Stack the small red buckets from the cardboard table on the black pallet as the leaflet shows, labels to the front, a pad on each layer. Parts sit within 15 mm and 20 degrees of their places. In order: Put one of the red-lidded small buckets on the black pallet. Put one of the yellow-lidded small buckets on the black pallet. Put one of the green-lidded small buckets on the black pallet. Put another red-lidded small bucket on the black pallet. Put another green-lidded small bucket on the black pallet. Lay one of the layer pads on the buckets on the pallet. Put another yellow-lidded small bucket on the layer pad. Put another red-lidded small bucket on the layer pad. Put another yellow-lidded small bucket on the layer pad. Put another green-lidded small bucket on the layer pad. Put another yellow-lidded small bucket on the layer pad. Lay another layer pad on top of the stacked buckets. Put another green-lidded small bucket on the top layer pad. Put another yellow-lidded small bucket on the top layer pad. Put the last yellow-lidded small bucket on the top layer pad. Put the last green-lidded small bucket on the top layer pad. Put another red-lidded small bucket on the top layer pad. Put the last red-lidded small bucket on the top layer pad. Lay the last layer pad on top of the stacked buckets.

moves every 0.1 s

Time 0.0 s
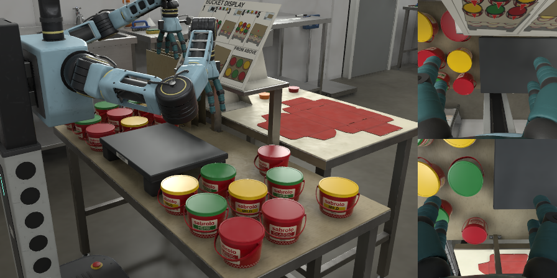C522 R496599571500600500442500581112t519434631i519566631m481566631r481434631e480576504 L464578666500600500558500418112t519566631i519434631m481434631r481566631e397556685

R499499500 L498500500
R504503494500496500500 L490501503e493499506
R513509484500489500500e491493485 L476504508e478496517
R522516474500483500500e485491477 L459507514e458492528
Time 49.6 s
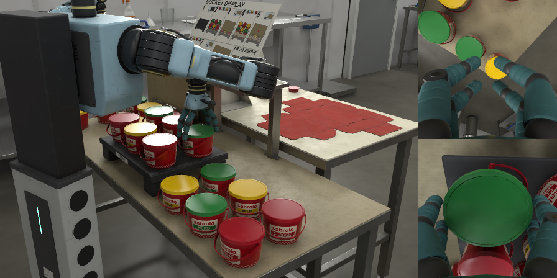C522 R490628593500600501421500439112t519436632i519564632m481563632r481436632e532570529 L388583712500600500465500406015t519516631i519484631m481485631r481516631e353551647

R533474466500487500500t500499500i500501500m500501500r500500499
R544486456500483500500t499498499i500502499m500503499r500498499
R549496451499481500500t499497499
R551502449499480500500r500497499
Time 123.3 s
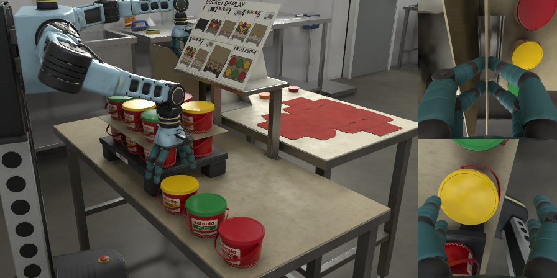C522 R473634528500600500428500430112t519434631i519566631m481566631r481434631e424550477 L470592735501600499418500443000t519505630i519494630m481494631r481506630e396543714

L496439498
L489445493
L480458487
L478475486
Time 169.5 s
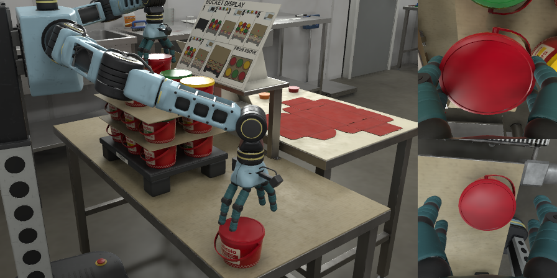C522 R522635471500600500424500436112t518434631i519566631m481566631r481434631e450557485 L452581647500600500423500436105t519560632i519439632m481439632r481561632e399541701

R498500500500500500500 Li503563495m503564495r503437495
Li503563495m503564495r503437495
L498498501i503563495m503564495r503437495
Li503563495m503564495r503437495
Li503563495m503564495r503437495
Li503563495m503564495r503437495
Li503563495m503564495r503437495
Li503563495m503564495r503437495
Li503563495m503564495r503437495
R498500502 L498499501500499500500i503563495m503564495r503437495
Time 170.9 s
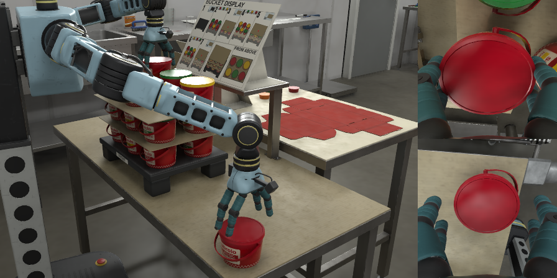C522 R520641474500600500424500436112t518434631i519566631m481566631r481434631e449558484 L452585648500600500428500430105t519560632i519439632m481439632r481561632e399543702

R495537506 L498516500i504563495m504564495r504437495
R497529502 L498512500t498460502i504563495m504564495r504437495
R498517501 L498507500i504563495m504564495r504437495
Li504563495m504564495r504437495
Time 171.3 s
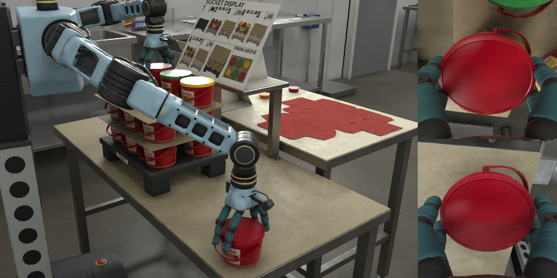C522 R519652476500600500424500436112t518434631i519566631m481567631r481434631e451562487 L452590647500600500431499428105t518560632i519439632m481439632r481561632e399545702

R498502500 Li504563495m504564495r504437495
Li504563495m504564495r504437495
Rm500498500 L499499500500500500500i504563495m504564495r504437495
Ri500499501m500498501 Li504563495m504564495r504437495
Rt500515504i500477506m500476506r500523506 L499500501t499480504i502532504m502533504r502468504
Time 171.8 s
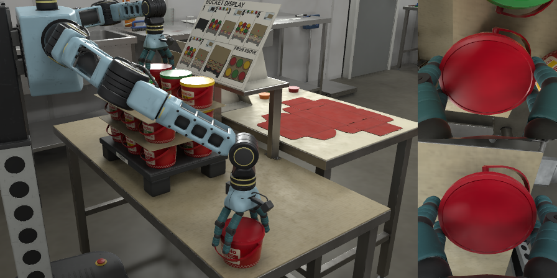C522 R519653476500600500423500436112t518434631i519567631m481567631r481433631e451563487 L452591647500600500431500428105t518560632i519439632m481439632r481561632e399545702

Rt500532505i500452504m500452504r500548504 Lt500499500i500499500m500499500r500499500
Rt500545503i500433496m500433497r500567497 L499500501t500502500i500498500m500498500r500502500
Ri500435495m500435496r500566496
Lt500500501i500502501r500500501
Ri500436495m500436495
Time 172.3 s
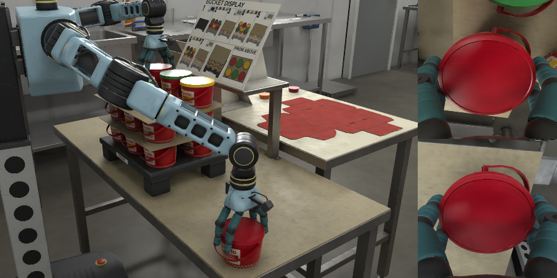C522 R519653476500600500423500436106t520439632i519562632m481562632r481438632e451563487 L452591648500600500431500428112t519564631i519434631m481434631r481565631e399545702

R498494503 L499492500i500504501m500503501
R496482508 L499478500i500504502m500504502r500497501
R493467517 L497465508t499497501i500504502
R488453528 L491457522t499499500
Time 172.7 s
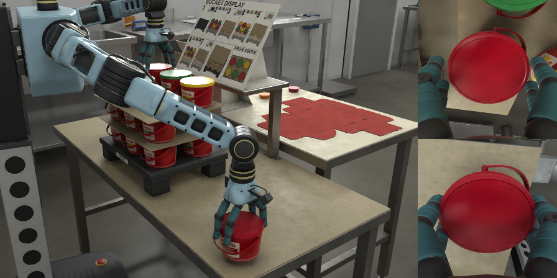C522 R518647479500600500423500436106t520439632i519561632m481562632r481438632e449560485 L452584648500600500431500428108t518562632i519438633m481437632r481563632e399543702

R484446539500501500500 L485462539500501500500t500502500i500499500m500499500r500501500
R482446546 L482474554500502500500t500503499i500497499m500498499
R481448549500502500500 L481488563t501503499i500496498m500497498r500502499e459499521
R481452550 L482498567500502500500r500502499
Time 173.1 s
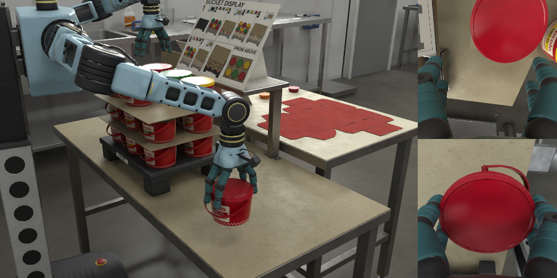C522 R512631493501600499423500437106t520439632i519561632m481562632r481438632e441552479 L447575665500600499429500429112t518565632i519435632m481435632r481565632e388541708

R480454551 L485503568
R479455551501501501500 L489505569501502500500m500499500
R478455551 L495506570
R477456551501502501500 L500507570501502500500
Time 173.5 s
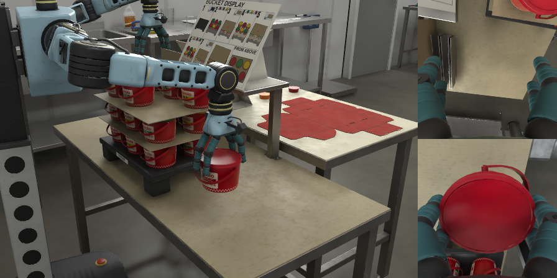C522 R506617510500600499422500438106t520439632i519561632m481562632r481438632e438549477 L444576688500600499428500431112t519566631i519434631m481434631r481566631e376543713

R476456551 L506508570
R474456550 L511508570501502500500
R473456550501501500500 L515507569e509498498
R471456549t498541502i501436495m501436495r501564495 L518507568502502500500
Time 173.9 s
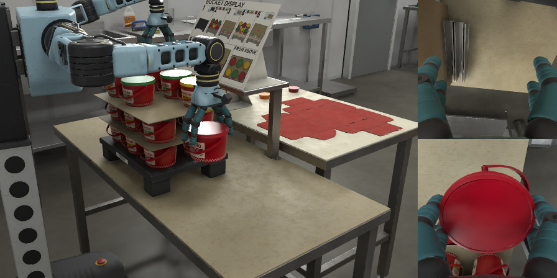C522 R498603526500600500421500439106t520439632i519561632m481562632r481438632e438548477 L448579710500600498427499432112t519566631i519434631m481434631r481566631e374544713

R469456548500501501500i501436495m501436495r501564495 L520507567
R468456547500501501500i501437495m501436495r501564495 L522507566502502500500
R467457546500502501500i501436495m501436495r501564495 L523507562
R466457545i502436495m502436495r502564495 L522506555
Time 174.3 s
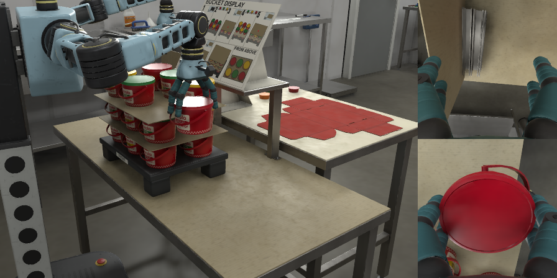C522 R487590542500600499420500441106t520440632i519562632m481562632r481438632e443549480 L456581731499600498425498433112t519566631i519434631m481434631r481566631e383543710

R464457544i502436495m502436495r502564495 L516505541502501499500
R463458544501501500500i502436495m502436495r502564495 L509503524
R461460544i502436495m502436495r502564495e534494528 Le512499494
R459463545500501501500i502436495m502436495r502564495e536491533
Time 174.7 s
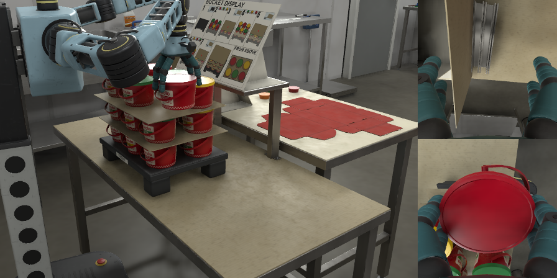C522 R476577556500600500419500442106t520440632i519562632m481562632r481438632e452549486 L460582739500600499425499434112t519566631i519434631m481434631r481566631e392542706

R459473546500501501500i502436495m502436495r502564495
R459488547500501501500i502436495m502436495r502564495
R465507541i502436495m502436495r502564495e525495532
R474524528500501500500i502436495m502436495r502564495e514498519
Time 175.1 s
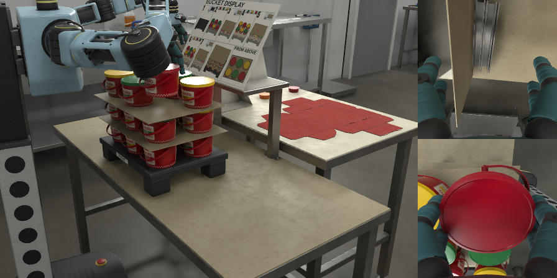C522 R463575571500600499418499443106t520440632i519562632m481562632r481438632e463547498 L460582740500600499425500434112t519566631i519434631m481434631r481566631e392542706

R484528515i502437495m502436495r502564495
R492519505501501500500i502437495m502436495r502564495
Ri502437495m502436495r502564495
Ri502437495m502436495r502564495
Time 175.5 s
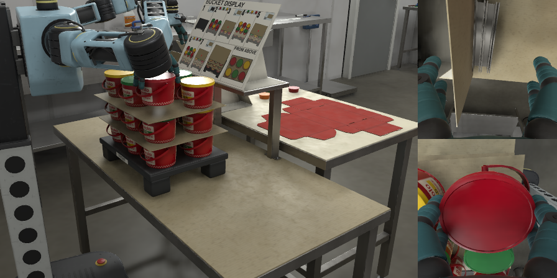C522 R461581573500600500418500443106t520440632i519562632m481562632r481438632e464547500 L460582740500600500425500434112t519566631i519434631m481434631r481566631e392542706

Rt498541502i502437495m502436495r502564495
Ri502437495m502436495r502564495
Ri502437495m502436495r502564495
Ri502437495m502436495r502564495
Ri503437495m503436495r503564495 L498499498
Ri503437495m503436495r503564495
Ri503437495m503436495r503564495 L498499498
Ri503437495m503436495r503564495
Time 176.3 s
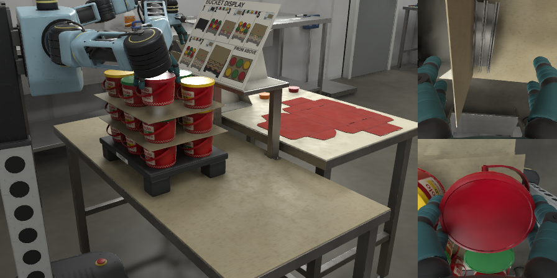C522 R461581573500600500418500443106t519440632i519562632m481562632r481438632e464547500 L460582739500600500425500434112t519566631i519434631m481434631r481566631e392542706

Ri503437495m503436495r503564495
Ri503437495m503436495r503564495
Ri503437495m503436495r503564495
R499500500i503437495m503436495r503564495 Lt500494500i500506500m500506500r500494500
R499506499i503437495m503436495r503564495 Lt500488500i500512500m500512500r500488500
R499513498i503437495m503436495r503564495 Li500512500r500488500
R499517498i503437495m503436495r503564495 Lt500489500i500511500m500510500r500489500
